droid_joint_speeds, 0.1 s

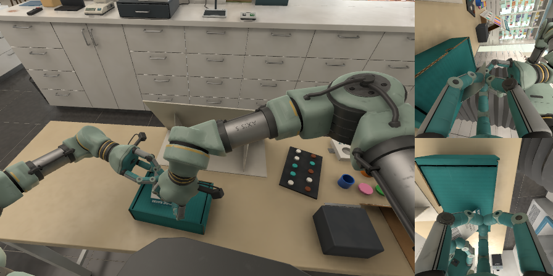R joints 95 -6 -105 107 -116 71 124, 328 166 120, -1 24 -97, -88 46 12, 0, tips 0 -8 132, 6 3 132, -7 3 133. L joints 28 60 -41 90 -64 92 -98, 390 228 140, -14 -97 -19, 40 -23 89, 0, tips 0 4 146, 7 -4 145, -5 -4 146. Torso joints 435. Base. Camera 104 22 622, 68 16 -72, 23 -97 0

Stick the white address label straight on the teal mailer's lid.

[0.00, 0.00, 0.00, 0.00, 0.00, 0.00, 0.00, 1.00, 0.000, 0.000, 0.000, 0.000, 0.000, 0.000, 0.000, 0.000, 0.000, 0.13, -0.13, -0.11, -0.17, -0.13, 0.43, -0.45, 0.85, 0.000, -0.010, -0.010, 0.000, 0.000, 0.000, 0.000, 0.000, 0.000, 0.000, 0.000, 0.000, 0.00]
